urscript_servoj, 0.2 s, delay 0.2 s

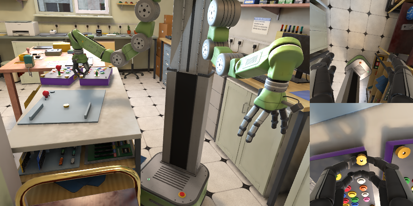R joints 76 11 30 76 108 152 102, 161 -657 71, -12 -6 -99, 43 -90 1, 18, tips 19 -16 145, 18 18 145, -18 4 141, -18 -5 140. L joints 38 -11 78 49 113 156 -144, 417 462 138, 0 0 -100, 79 -62 0, 126, tips 18 74 147, 18 -74 147, -18 -74 147, -18 74 147. Torso joints 750. Base. Camera 1109 442 494, -80 -45 -41, -50 86 3
servoj([1.3280, 0.1857, 0.5261, 1.3192, 1.8909, 2.6501, 1.7744]) # right
rq_move(219) # right
set_thumb([0.019, -0.016, 0.145]) # right
set_index([0.018, 0.018, 0.145]) # right
set_middle([-0.018, 0.004, 0.141]) # right
set_ring([-0.018, -0.005, 0.140]) # right
servoj([0.6686, -0.1909, 1.3647, 0.8490, 1.9671, 2.7301, -2.5076]) # left
rq_move(0) # left
set_thumb([0.018, 0.074, 0.147]) # left
set_index([0.018, -0.074, 0.147]) # left
set_middle([-0.018, -0.074, 0.147]) # left
set_ring([-0.018, 0.074, 0.147]) # left
set_torso([0.750])
set_base([0.000, 0.000, 0.0000])

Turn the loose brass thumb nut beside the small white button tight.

servoj([1.3303, 0.2213, 0.5412, 1.2450, 1.6823, 2.8855, 2.2568]) # right
rq_move(232) # right
set_thumb([0.019, -0.017, 0.145]) # right
set_index([0.018, 0.018, 0.146]) # right
set_ring([-0.018, -0.005, 0.141]) # right
servoj([0.6693, -0.1928, 1.3658, 0.8501, 1.9672, 2.7302, -2.5083]) # left
set_base([0.000, 0.000, -0.0005])
